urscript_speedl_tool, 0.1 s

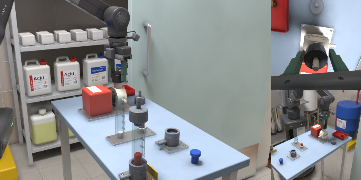R -66 330 1140, 0 100 0, 68 0 -73, 58. Camera 470, 0 32 95, 100 -1 0

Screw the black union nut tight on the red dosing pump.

speedl(in_tool([0.000, 0.000, 0.000, -0.03, 0.03, -1.53]), a=5)
rq_move(120)
